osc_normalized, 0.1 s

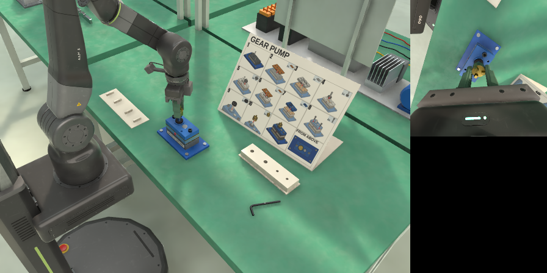R 395 -61 122, 0 0 -100, 78 62 0, 29. Base. Camera -110 -808 879, 46 55 -70, 78 -63 1

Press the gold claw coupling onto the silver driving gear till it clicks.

[0.000, 0.000, 0.000, 0.000, 0.000, 0.000, 0.68, 0.000, 0.000, 0.000]
